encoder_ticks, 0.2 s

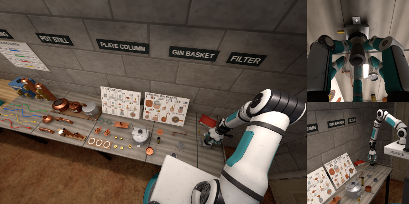R joints 10 54 109 -1 17 -144, 516 -82 889, 0 0 -100, -70 71 0, 46, tips 0 -31 146, 29 -9 146, 18 25 147, -19 25 146, -30 -9 147. Torso joints 872. Base. Camera 12 217 1812, 56 25 -79, 41 -91 0
2163,2660,3292,2040,2241,410,46,0,-31,146,29,-9,146,18,25,147,-19,25,146,-30,-9,147,872,0,0,2048

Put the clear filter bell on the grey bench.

2164,2653,3298,2045,2240,242,31,0,-20,142,15,-5,140,7,10,139,-10,12,140,-14,-4,139,872,0,0,2048
